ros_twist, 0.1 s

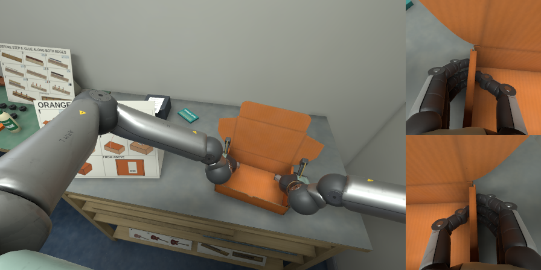R 577 -199 36, 71 -8 -70, -11 -99 0, 4, tips 0 -9 143, 23 12 146, 0 12 146, -23 12 146. L 609 35 34, 70 -6 -71, -11 -99 -3, 5, tips 0 9 141, 23 -13 146, 0 -13 146, -23 -13 146. Base. Camera 132 18 685, 66 16 -73, 24 -97 0

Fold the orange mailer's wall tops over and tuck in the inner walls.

right_twist: {linear: {x: -0.003, y: 0.007, z: 0.000}, angular: {x: 0.01, y: -0.04, z: -0.04}}
right_gripper: {position: 0.000}
right_thumb: {thumb_x: 0.000, thumb_y: 0.000, thumb_z: 0.000}
right_index: {index_x: 0.000, index_y: 0.000, index_z: 0.000}
right_middle: {middle_x: 0.000, middle_y: 0.000, middle_z: 0.000}
right_ring: {ring_x: 0.000, ring_y: 0.000, ring_z: 0.000}
left_twist: {linear: {x: 0.006, y: 0.006, z: -0.001}, angular: {x: 0.00, y: 0.03, z: -0.03}}
left_gripper: {position: 0.000}
left_thumb: {thumb_x: 0.000, thumb_y: 0.000, thumb_z: 0.000}
left_index: {index_x: 0.000, index_y: 0.000, index_z: 0.000}
left_middle: {middle_x: 0.000, middle_y: 0.000, middle_z: 0.000}
left_ring: {ring_x: 0.000, ring_y: 0.000, ring_z: 0.000}
cmd_vel: {linear: {x: 0.000, y: 0.000}, angular: {z: 0.00}}
